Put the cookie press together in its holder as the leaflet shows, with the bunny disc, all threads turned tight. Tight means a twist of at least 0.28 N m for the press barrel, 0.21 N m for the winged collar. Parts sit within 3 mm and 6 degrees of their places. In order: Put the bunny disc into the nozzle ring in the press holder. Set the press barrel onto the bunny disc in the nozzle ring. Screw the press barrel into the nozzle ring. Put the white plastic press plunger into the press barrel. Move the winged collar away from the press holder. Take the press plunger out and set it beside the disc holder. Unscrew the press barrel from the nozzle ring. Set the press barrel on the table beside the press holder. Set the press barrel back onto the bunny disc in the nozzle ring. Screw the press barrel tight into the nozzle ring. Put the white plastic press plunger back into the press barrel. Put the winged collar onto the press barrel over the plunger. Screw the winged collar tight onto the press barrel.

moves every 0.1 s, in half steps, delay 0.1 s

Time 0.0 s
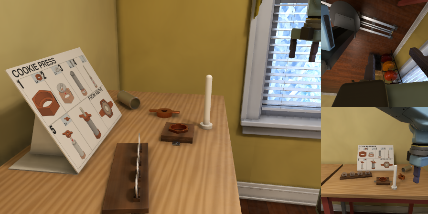C519 R618538474501600501465499593072e621462395

hold
R486504495499502502500
R467508484499502504500
R441514472500504507500
R418518462499506512487
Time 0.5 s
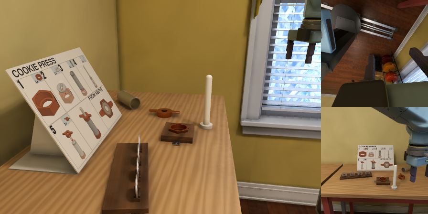C519 R613540471499600501466499594072e621462395

R400522456499506514500
R392526450498508516500
R393526449498508516500
R393526446498508516500
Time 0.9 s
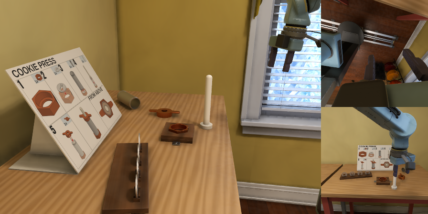C519 R589545460487599500472496596059e619461390

R393524443498508516500
R393524443498508516500
R395524443496508515500
R395526440496508515500
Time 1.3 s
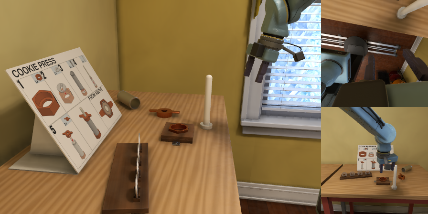C519 R565551448476597499478495597059e615461388

R396524438496508515500
R399524435496508515500
R400522433498506516500
R401522435498506516500
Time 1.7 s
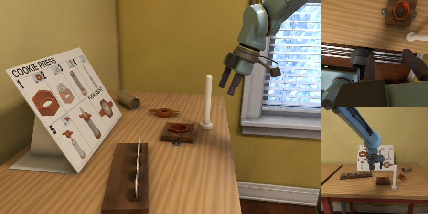C519 R546555435466594498483496599059e611461388

R403522433496506515500
R405522430495506514500
R406520425496506515500
R407520424496506515500
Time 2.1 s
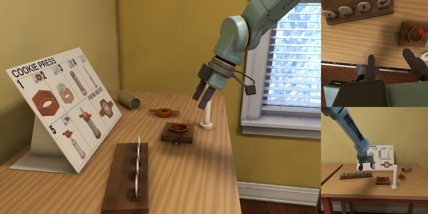C519 R524560420457590497488497599059e602463388

R410520423496506512500
R418518427496506512500
R433514439497504510500
R451510455498504509500
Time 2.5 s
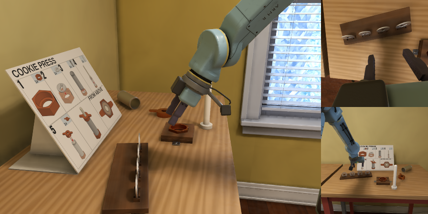C519 R506565404448586497493500600059e592467387

R471506475
R490502490
hold
hold
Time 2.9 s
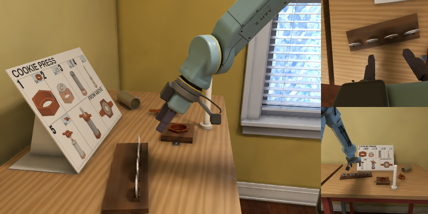C519 R500566399446584497494500600059e587468386

R499502502
R491516508500500503500
R483534515499500504500
R479550521498500506500
R476558525500498507500
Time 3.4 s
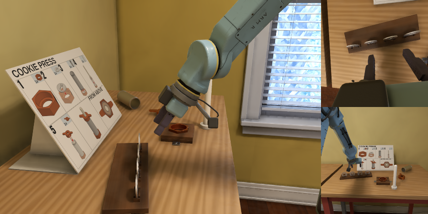C519 R499569401444583497494500600059e585470390

R473558525501498508500
R471556521500500507500
R470550513498500506500
R469544504499500504495e470548552
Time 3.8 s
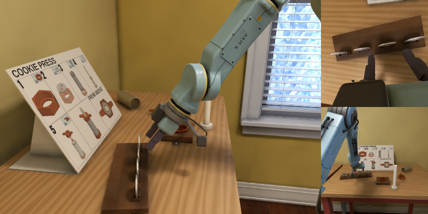C519 R492583406440580496493500600059e577483413

R475536503e473538532
R481526505e479526517
R491514506e488514509
R496506502e495506504
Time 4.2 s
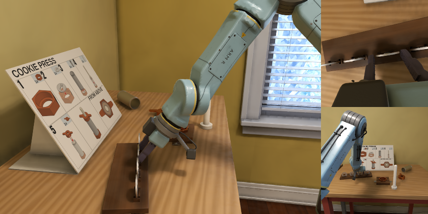C519 R487589407438579496493500600054e573489418

Re500502500
R500500500500500500460
R500498500500500500460
R500498500501500498460
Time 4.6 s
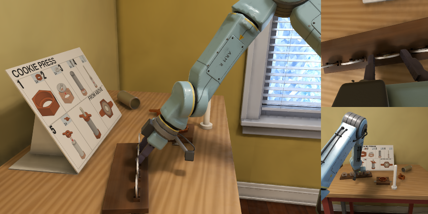C519 R487590407438579496494500600053e572490418

R500500500501500498490
R500500500500500500490
R502502501500500500490
hold
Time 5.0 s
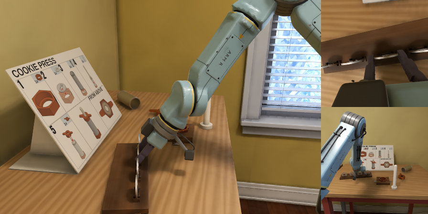C519 R487590407439579496494500600047e572489417

hold
R498480499
R498462496498500499500
R497462490496504495500
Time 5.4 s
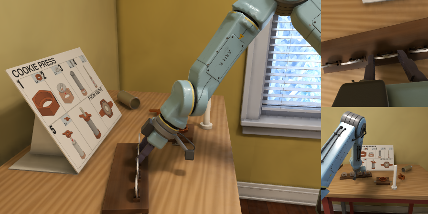C519 R487589407439579496493500600047e572488416

R493472482496506489500
R490472477496506489500
R491472476496506489500
R489476474494508485500
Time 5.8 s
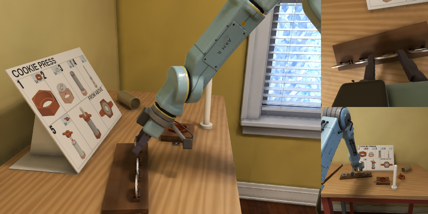C519 R485581403444583495497504600047e569480392

R488478463492508481500e480498417
R487478457491510478500e483502434
R488480460493512477500e483508447
R484484452492512474500e478514453
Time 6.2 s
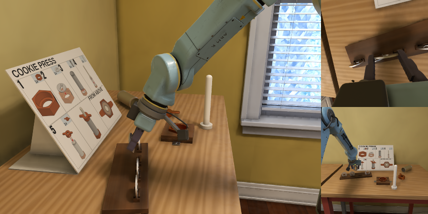C519 R483577396455589493504509599047e566480380

R477486435490518464500e466526456
R472490418488524456500e452540464
R470498411491526453500e444554475
R470504414492524451500e436568489
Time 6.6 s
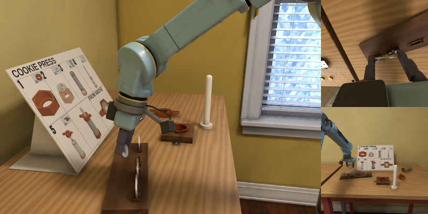C519 R478573380482598491524513596047e557488369

R472508421494524455500e434574495
R475508428496522459500e437580500
R480506434495518464500e441584498
R482504448497516470500e450580489
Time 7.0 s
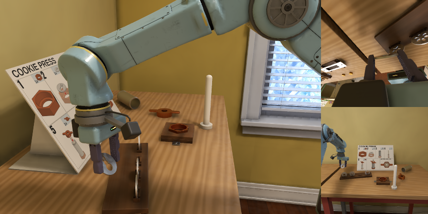C519 R473574366509599489542506591047e546500368

R490502464499510479500
R496502482
hold
hold
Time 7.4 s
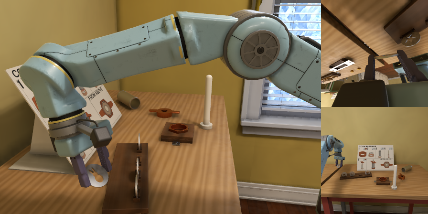C519 R470575358524596487549499587047e538513366

R500500500
B500499500
B500495502
R500500500 B500488505
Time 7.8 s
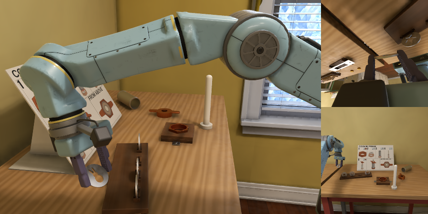C519 R470575358524596486549500587047e538513366

B500481507
B500475509
B500469511
B500462514
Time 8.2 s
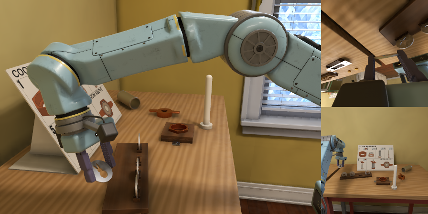C519 R472575362525596487547500588047e540513371

B499457516
B498452517
B498448519
B497444521
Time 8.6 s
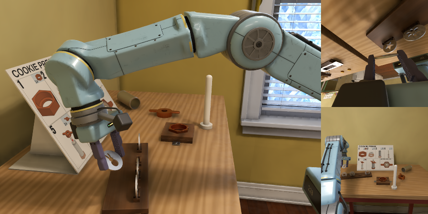C519 R476574373525596488543500590047e543513385

B496440522
B494436523
B492433524
B492431525
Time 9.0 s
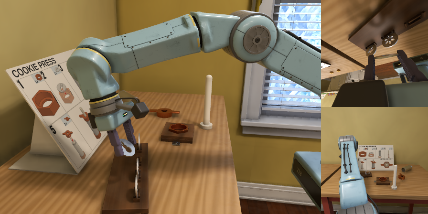C519 R483574391526596490536500593047e549513409

B490429526
B488430525
B487429526
B486430526
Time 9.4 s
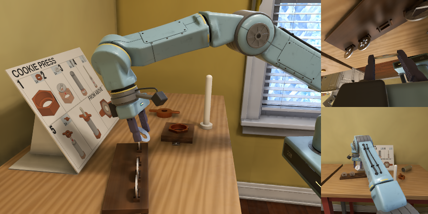C519 R490574406527596492529500596047e554513426

B485431526
B484434524
B483436524
B483440522
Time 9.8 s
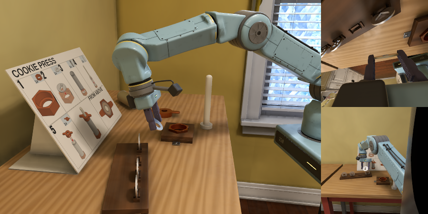C519 R499575424527596494522500598047e561513449

B483444521
B483448520
B483452519
B485458517
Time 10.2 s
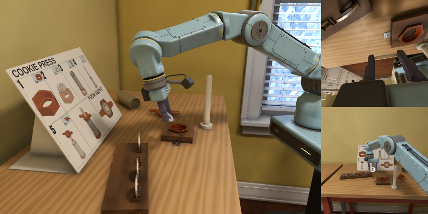C519 R508574440528596496515500599047e568513472

B487463514
B488469512
B489474510
B492481508
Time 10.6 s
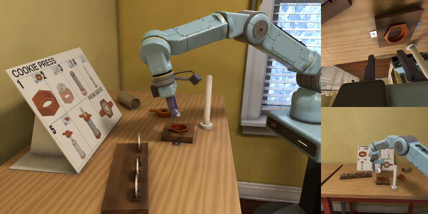C519 R512575448528596497511500599047e571513482

B495487505
B497493503
hold
hold
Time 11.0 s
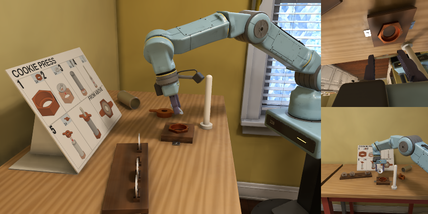C519 R514574451528596497510500600047e573513487

hold
hold
R506516509
R510534520
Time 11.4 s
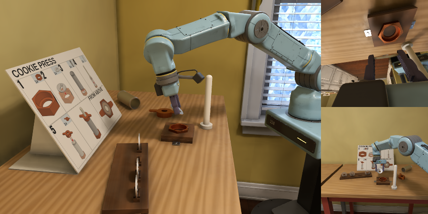C519 R514575451528596497510500600047e573513487

R512544527
R511546529
R509540522
R506530512
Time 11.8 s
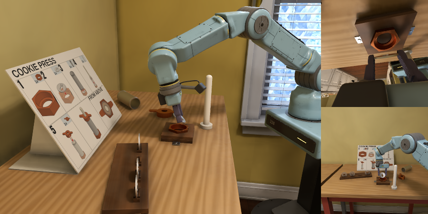C519 R517585457528596497510500600047e574510489

R504526505
R500524503
hold
R500502500
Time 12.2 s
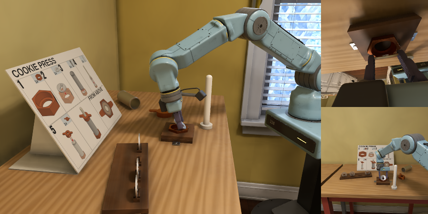C519 R517590458528596497510500600047e573511489

hold
hold
R500500500500500500510
hold
hold
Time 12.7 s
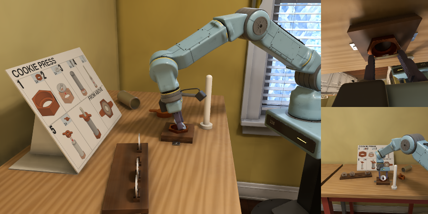C519 R518590458528596497510500600051e573511489

hold
hold
hold
R498480503502502501500
R490460510503504502515
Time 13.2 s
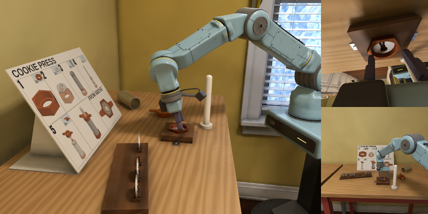C519 R518590458528596497510500600057e573511489

R468460538511514511500
R442474572523524520500
R429482589528532526500
R423486594530534530500
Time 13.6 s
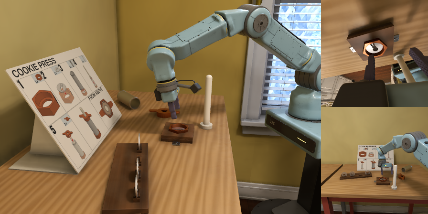C519 R509582469518598506523490597072e574509491

R420490598528534532500
R420492598526534532500
R422492599523534535500
R422492599521534539500
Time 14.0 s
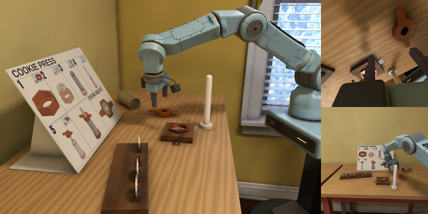C519 R492580490499597524551480584072e570513493

R422492599520534540500
R422494599520532540500
R425496594517530541500
R434498583512526537500
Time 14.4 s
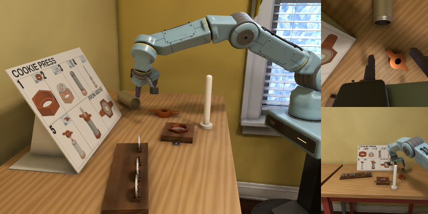C519 R477579509481590538572486568072e567518496

R450498565510520530500
R465500546507514520500
R482500524503506512500
hold
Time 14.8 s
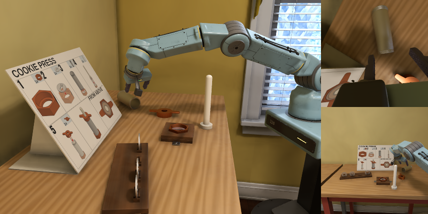C519 R466578525469581549584499554072e562525500

hold
hold
hold
hold
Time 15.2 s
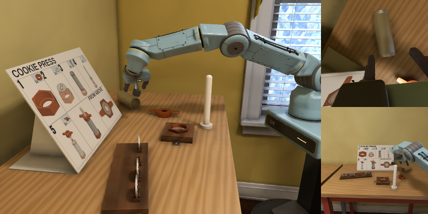C519 R465578525468581549584500554072e563524500

R495516506
R491534511500502500492
R488550516
R488552519
